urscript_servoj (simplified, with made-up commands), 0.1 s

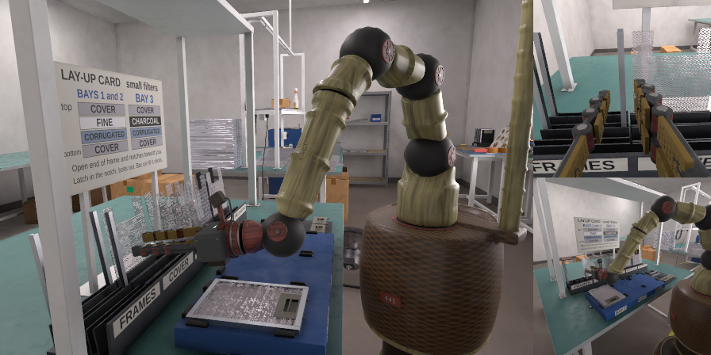R joints -1 24 47 79 -120 64 -26, 764 -209 898, 61 -78 -15, -79 -62 0, 31. Torso joints 109. Base. Camera 1003 461 1152, -63 -76 -17, -77 64 -2
servoj([-0.0100, 0.4166, 0.8217, 1.3749, -2.0914, 1.1250, -0.4569])
rq_move(195)
set_torso([0.109])
set_base([0.000, 0.000, 0.0000])

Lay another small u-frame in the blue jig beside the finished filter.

servoj([0.0257, 0.4548, 0.8044, 1.3309, -2.1164, 1.0945, -0.4620])
rq_move(207)
set_base([0.000, 0.000, -0.0001])
